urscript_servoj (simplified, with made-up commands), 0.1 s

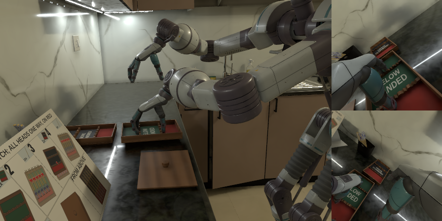R joints 74 65 -40 121 -124 82 -135, 677 -332 1067, 0 0 -100, 100 0 0, 119, tips 21 -14 152, 30 130 154, 6 130 155. L joints 92 14 -89 98 30 -80 78, 694 -189 858, 3 0 -100, -98 18 -3, 97, tips 21 1 153, 34 -118 155, 9 -116 155. Torso joints 470. Base. Camera 839 995 1284, -18 -94 -28, -98 19 -4
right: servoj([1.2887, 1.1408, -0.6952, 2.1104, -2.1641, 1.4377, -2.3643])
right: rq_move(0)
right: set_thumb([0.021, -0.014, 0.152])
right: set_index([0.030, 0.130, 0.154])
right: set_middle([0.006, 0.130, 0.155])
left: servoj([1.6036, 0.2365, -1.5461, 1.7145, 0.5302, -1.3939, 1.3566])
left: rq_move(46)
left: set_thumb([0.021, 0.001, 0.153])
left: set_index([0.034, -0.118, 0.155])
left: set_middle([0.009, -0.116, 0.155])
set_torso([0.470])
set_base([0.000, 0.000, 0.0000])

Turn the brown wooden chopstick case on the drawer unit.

right: servoj([1.2855, 1.1412, -0.6965, 2.1097, -2.1655, 1.4353, -2.3642])
left: servoj([1.6549, 0.2339, -1.5332, 1.7070, 0.6476, -1.3782, 1.2248])
left: rq_move(78)
left: set_thumb([0.023, -0.033, 0.153])
left: set_index([0.033, -0.101, 0.156])
left: set_middle([0.009, -0.100, 0.153])
set_torso([0.471])
